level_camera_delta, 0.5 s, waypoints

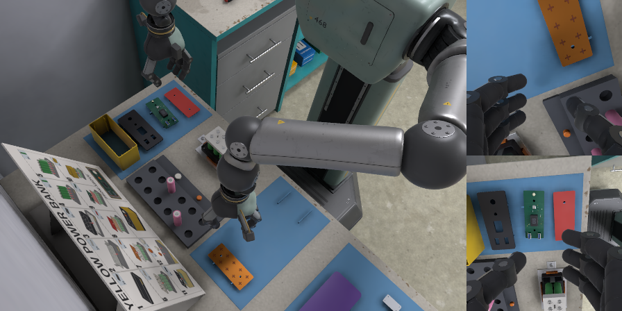R -116 810 718, 1 100 0, 72 0 69, 39, tips 0 -29 144, 23 27 146, 0 27 147, -23 27 147. L 48 900 376, -1 100 0, -96 0 -27, 43, tips 0 33 145, 23 -27 146, 0 -27 146, -23 -27 147. Base. Camera 968, 5 85 52, 100 -6 0

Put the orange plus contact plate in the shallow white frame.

R500500500500500500501t500500500i500500500r500501500 L504522414499446500495t500496500i500500500m500500500r500500500
